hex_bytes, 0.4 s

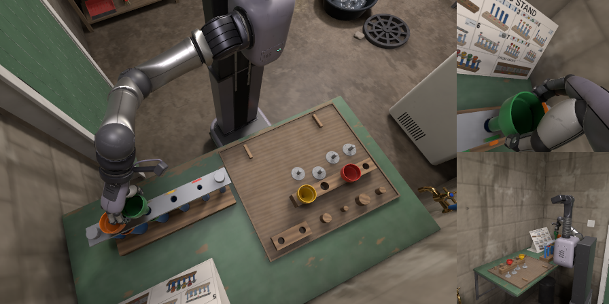R -253 575 85, 1 100 1, -43 1 -90, 52, tips 13 7 104, 20 72 105, 5 71 105, -8 36 47. Base. Camera 869, -3 93 36, 100 3 0

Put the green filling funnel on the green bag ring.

80480A87280A81D80089B800800800800800800800800800800800800800800800
